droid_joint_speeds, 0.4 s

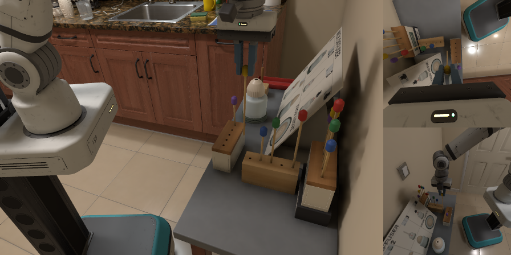R joints 2 21 103 0 55 -68, 568 -16 1078, 1 0 -100, -92 40 -1, 16. Torso joints 551. Base. Camera 494 -582 1342, -9 80 -59, 99 4 -9

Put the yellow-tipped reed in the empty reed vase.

[-0.01, 0.02, 0.02, 0.00, -0.04, 0.01, 1.00, 0.000, 0.000, 0.000, 0.000]
